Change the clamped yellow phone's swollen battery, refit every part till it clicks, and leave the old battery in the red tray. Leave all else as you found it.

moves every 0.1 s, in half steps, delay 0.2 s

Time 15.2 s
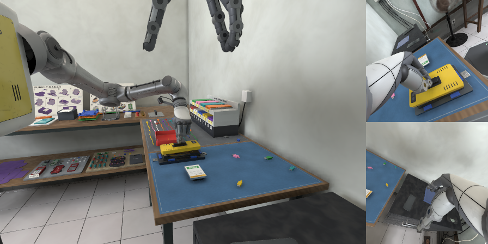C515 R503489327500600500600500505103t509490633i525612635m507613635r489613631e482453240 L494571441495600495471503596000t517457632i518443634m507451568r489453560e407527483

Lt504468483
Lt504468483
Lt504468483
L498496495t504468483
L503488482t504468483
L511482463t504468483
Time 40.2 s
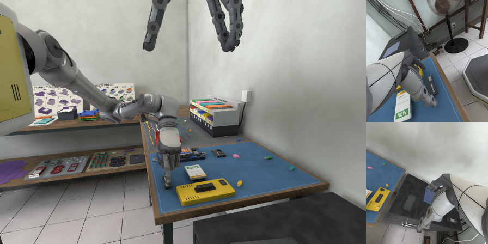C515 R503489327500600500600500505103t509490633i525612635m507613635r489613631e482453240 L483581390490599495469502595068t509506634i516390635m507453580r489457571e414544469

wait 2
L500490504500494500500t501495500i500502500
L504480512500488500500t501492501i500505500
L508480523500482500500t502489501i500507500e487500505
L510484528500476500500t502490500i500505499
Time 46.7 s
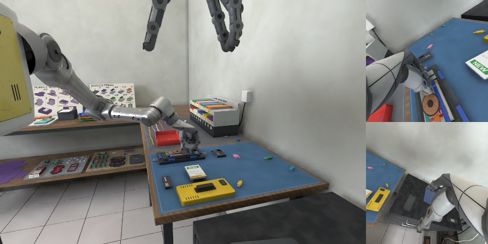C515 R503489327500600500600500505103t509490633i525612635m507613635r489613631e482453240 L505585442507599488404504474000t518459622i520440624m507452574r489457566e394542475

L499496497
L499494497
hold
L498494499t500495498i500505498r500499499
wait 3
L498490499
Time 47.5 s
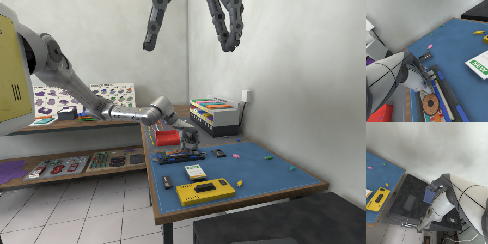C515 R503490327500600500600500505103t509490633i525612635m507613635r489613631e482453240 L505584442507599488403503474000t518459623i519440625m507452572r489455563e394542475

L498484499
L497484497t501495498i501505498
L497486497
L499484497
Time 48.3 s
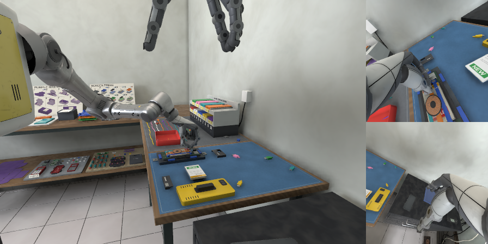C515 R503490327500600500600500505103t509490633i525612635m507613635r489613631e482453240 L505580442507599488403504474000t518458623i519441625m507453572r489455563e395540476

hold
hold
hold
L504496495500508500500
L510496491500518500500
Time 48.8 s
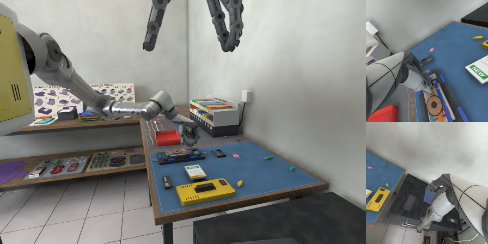C515 R503490327500600500600500505103t509490633i525612635m507613635r489613631e482453240 L505578442507599488403504474000t518458623i519441625m507453572r489455563e396538477

L517496485500528500500
L520498482500534500500
L523496481500538500500
L525496482498540499500
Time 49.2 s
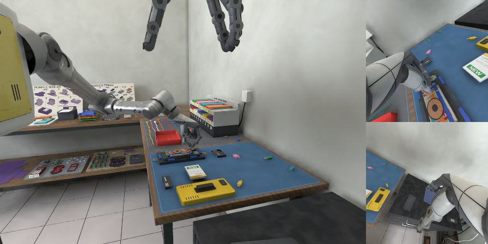C515 R503489327500600500600500505103t509490633i525612635m507613635r489613631e482453240 L507578441505599487401503485000t518458623i519441625m507453572r489455563e398536479

L526496480498540499500
L524496480500538500500
L524496480501538498500
L523496481499540497500
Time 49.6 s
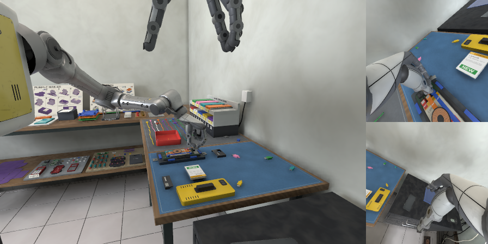C515 R503490327500600500600500505103t509490633i525612635m507613635r489613631e482453240 L513578437501599486401503513000t518458623i519441625m507453572r489455563e405528482

L525496482498540499500
L526496480500538500500
L524496480500538500500
L524496480500540500500
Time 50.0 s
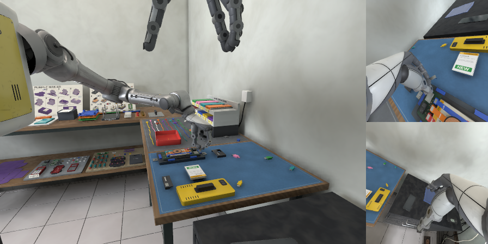C515 R503489327500600500600500505103t509490633i525612635m507613635r489613631e482453240 L518578433498599486409504540000t518458623i519441625m507453572r489455563e414522483

L524496480500540500500
L524494480500540500500
L524496480500540500500
L524496480500538500500
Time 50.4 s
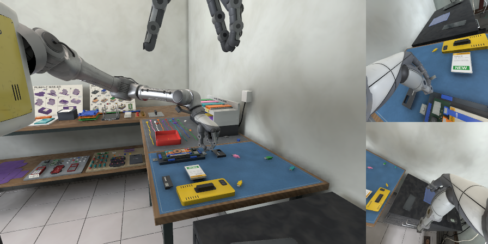C515 R503489327500600499600500505103t509490633i525612635m507613635r489613631e482453240 L523578430494599487423504564000t518458623i519441625m507453572r489455563e425519480

L524498480500538500500
L524498480500540500500
L524502480503540499500
L523510481503538499500
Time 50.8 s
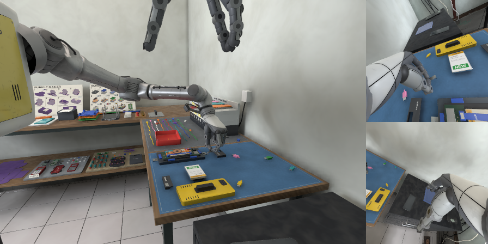C515 R503490327500600499600500505103t509490633i525612635m507613635r489613631e482453240 L528578426490599489444504583000t518458623i519441625m507453572r489455563e437519474

L520530484502532501500
L514548486500524500500
L508552490500514500500
L500542496
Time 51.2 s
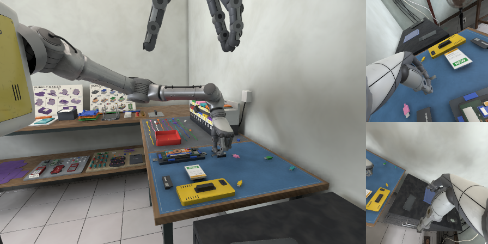C515 R503489327500600500600500505103t509490633i525612635m507613635r489613631e482453240 L533581423488599492468504595000t518458623i519441625m507453572r489455563e449521465

L496522498
hold
hold
hold
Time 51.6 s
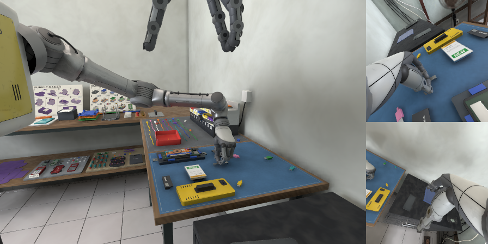C515 R503489327500600500600500505103t509490633i525612635m507613635r489613631e482453240 L535589422488599493474504597000t518458623i519441624m507453572r489455563e453524460

L498498499500500500500
hold
hold
hold
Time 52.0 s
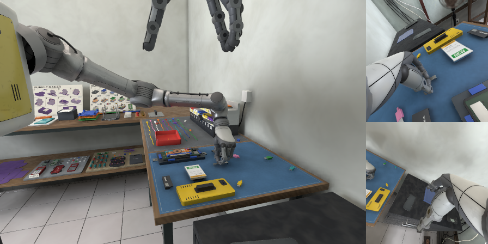C515 R503490327500600500600500505103t509490633i525612635m507613635r489613631e482453240 L535589422488599493475504597000t518458623i519441624m507453572r489455563e453524459

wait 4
Li501505498
Lt500496498i500504498r500500501
Lt500501499i500498499m500500502r500501504
Lt499506499i499493499r500501506
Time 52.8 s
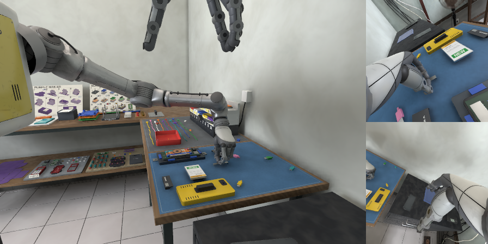C515 R503489327500600500600500505103t509490633i525612635m507613635r489613631e482453240 L535589422488599493474504597000t518458623i519441624m507453572r489455563e453524460

Lt499508500i499492500m499500508r500501506
L497496497t499508500i499493500r500501504
Lt499503500
hold
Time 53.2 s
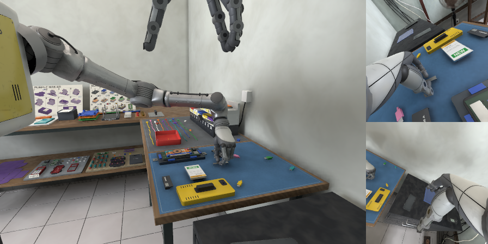C515 R503490327500600500600500505103t509490633i525612635m507613635r489613631e482453240 L535589422488599493474504597004t517464622i518434623m507453577r489456570e453524460

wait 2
L498494499t499503500i499498500
L498492499t499506500i499494500
L498488499t499510500i499491500
L498484499t499510500i499490500
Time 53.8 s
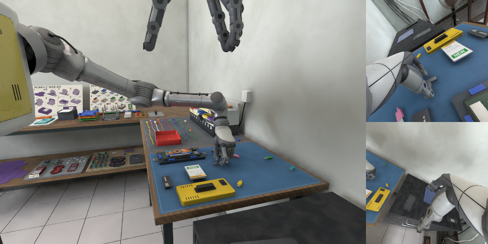C515 R503489327500600500600500505103t509490633i525612635m507613635r489613631e482453240 L535589422488599493474504597009t517467622i518431623m506453580r489457571e452524460

L498482499
L496478498
L494468500
L486456503
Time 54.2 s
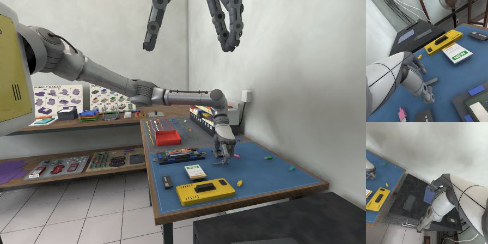C515 R503489327500600500600500505103t509490633i525612635m507613635r489613631e482453240 L535586422488599493474504597025t515478622i517420623m506453580r489457571e452523461

L459456515500498500500
L431464530
L410480538
L405490541500500500500
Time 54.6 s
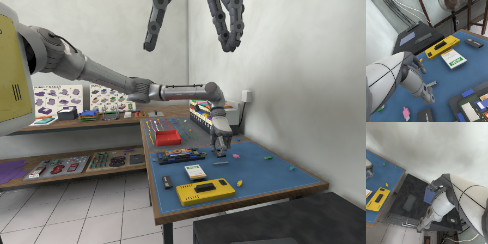C515 R503490327500600500600500505103t509490633i525612635m507613635r489613631e482453240 L529579424488599493474503596026t515478622i517420623m506453580r489457571e448520466

L402498542500498500500e416480556
L403500540
L403500540498500499500
L406502539498500499500
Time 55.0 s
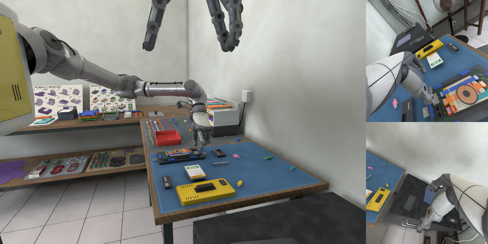C515 R503489327500600500600500505103t509490633i525612635m507613635r489613631e482453240 L510577433489599494473503596026t515478622i517420623m506453580r489457571e430517479

L421514534
L442528524
L469536511
L488534502
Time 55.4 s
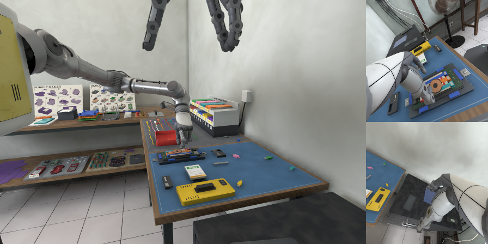C515 R502489327500600500600500505103t509490633i525612635m507613635r489613631e482453240 L493579440490599493472504596026t515478622i517420623m506453580r489457571e413511487

L496520498
L498506499
L498498499
hold
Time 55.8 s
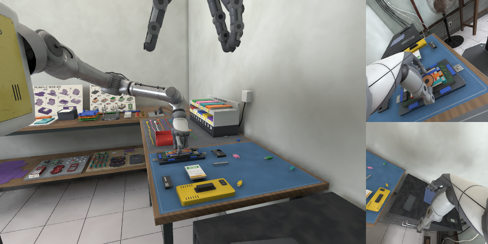C515 R503490327500600500600500505103t509490633i525612635m507613635r489613631e482453240 L491585441489599492473504596026t515478622i517420623m506453580r489457571e410514487

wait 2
Lt500496500i500503500
Lt501495500i501507500
Lt501495500
Lt500501500
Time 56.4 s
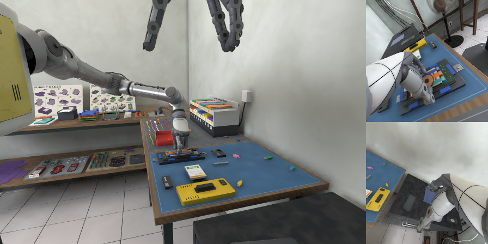C515 R503490327500600500600500505103t509490633i525612635m507613635r489613631e482453240 L491585441489599493473504596025t515478622i517420623m506453580r489457571e410514487

Lt500497499
Lt501492498i501508497m500500497r500500498
Lt501486497i502512495r500500497
Lt501486497i502513495m500500497r500500497
Lt501486497i502514495m500500497r500500497
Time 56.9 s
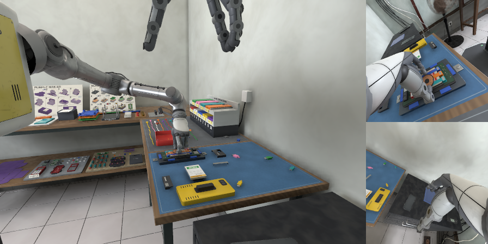C515 R503490327500600500600500505103t509490633i525612635m507613635r489613631e482453240 L491585441489599493473504596021t515476622i517425624m506453579r489457570e410514487

Lt501486497m500500497r500500497
Lt501486497m500500497r500500497
Lt501486497m500500497r500499497
Lt501486497m501500497r500499497
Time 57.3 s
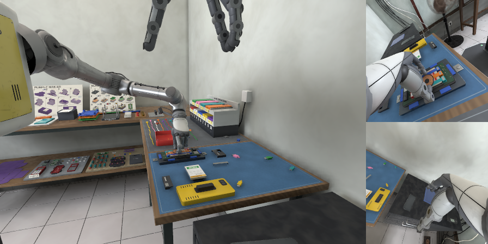C515 R503489327500600500600500505103t509490633i525612635m507613635r489613631e482453240 L491585441489599493473504596020t515475622i517424624m506452575r489457566e410513487

Lt501486497i503515494m501500497r500499497
L499496497t501486497m500500497
L499494497t501486497m500500497r500499498
L499492497t501486497i502515494m500499497
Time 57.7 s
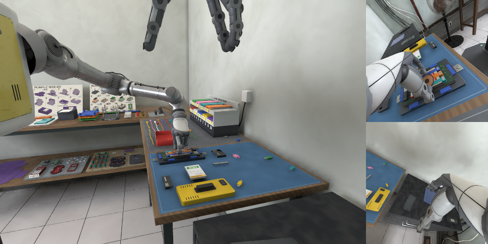C515 R503489327500600500600500505103t509490633i525612635m507613635r489613631e482453240 L491585441489599493473504596020t515475622i517424624m507452571r489455562e410513487

L499490497t501486497r500498499
L499488497t501486497
L499486497t501486497
L497486497t501488497i501509498
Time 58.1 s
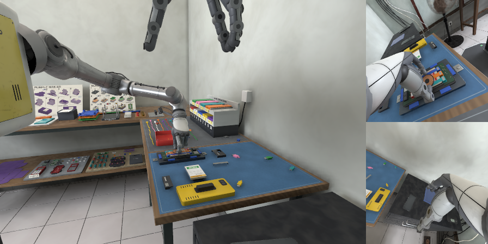C515 R503490327500600500600500505103t509490633i525612635m507613635r489613631e482453240 L491584441489599493472504596021t515475623i517425624m507451568r489454560e410513487

L496490498t499505502i498492505m499502513r500503511
L498490499
Lr500503508
Lm500500502r500500503
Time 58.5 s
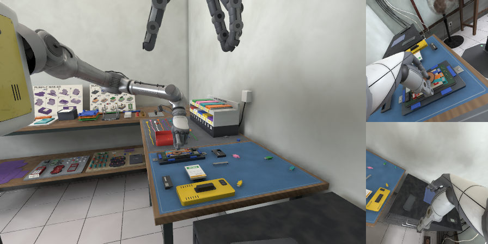C515 R503489327500600500600500505103t509490633i525612635m507613635r489613631e482453240 L491582441489599493473504596004t517464621i519435622m507454574r489456566e410512488

Lt500501500i500499500m500499501
Lt499504500i499496500
Lt499508500i499493500
Lt498509500i499492500
Lt499507500
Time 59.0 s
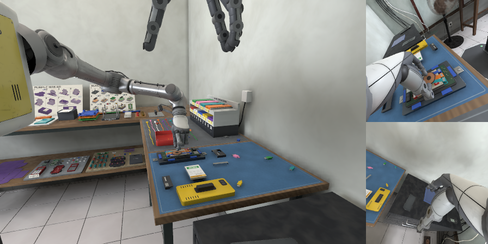C515 R503489327500600500600500505103t509490633i525612635m507613635r489613631e482453240 L491582441489599493473504596014t516470622i517427624m506453580r489456572e410512488

hold
hold
L498496499
L498494499
L499490497
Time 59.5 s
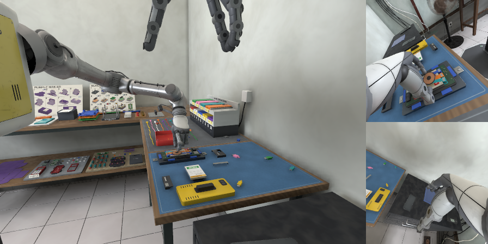C515 R503489327500600500600500505103t509490633i525612635m507613635r489613631e482453240 L491582441489599493473504596026t515479622i517420624m506453581r489456572e410512488

L499486497
L498482499
L498480499
L504486500
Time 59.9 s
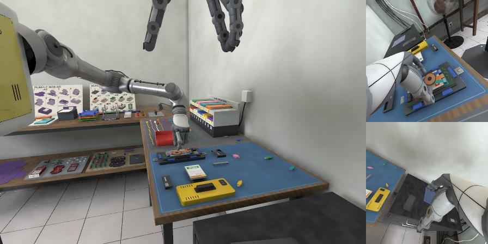C515 R503490327500600500600500505103t509490633i525612635m507613635r489613631e482453240 L491580441489599493473504596026t515479622i517420624m506453581r489456572e410511488

L514496502
L516502502
hold
hold
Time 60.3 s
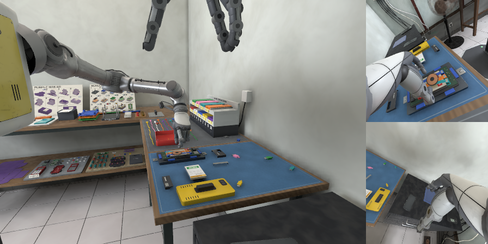C515 R503489327500600500600500505103t509490633i525612635m507613635r489613631e482453240 L493578442489599493473504596026t515479622i517420624m506453581r489456572e411511488

hold
hold
hold
hold
